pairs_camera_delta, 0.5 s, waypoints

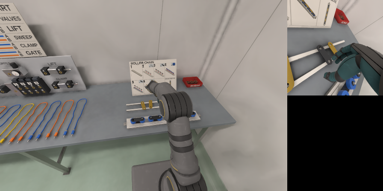R 139 43 811, -1 73 68, 87 -33 37, 37, tips 13 14 105, 18 64 105, 3 64 106. Base. Head -8 43. Camera 670, 0 -73 -68

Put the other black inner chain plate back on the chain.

position x=+49 y=+0 z=+50 rotation rx=+0.3 ry=+13.3 rz=+12.4 grip=+1 thumb thumb_x=+0 thumb_y=+0 thumb_z=+0 index index_x=-1 index_y=+0 index_z=+1 middle middle_x=+0 middle_y=+0 middle_z=+0
